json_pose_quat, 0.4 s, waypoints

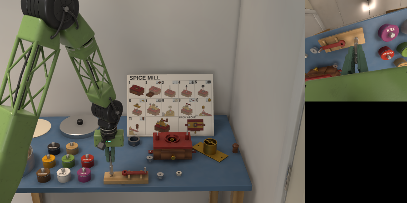R 592 3 89, 0 0 -100, -62 79 0, 8. Base. Camera -285 -900 1002, 70 55 -46, 61 -79 -1
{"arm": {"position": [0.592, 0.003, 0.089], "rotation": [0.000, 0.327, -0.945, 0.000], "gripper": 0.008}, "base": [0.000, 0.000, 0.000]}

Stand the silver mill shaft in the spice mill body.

{"arm": {"position": [0.734, -0.035, 0.143], "gripper": 0.000}}
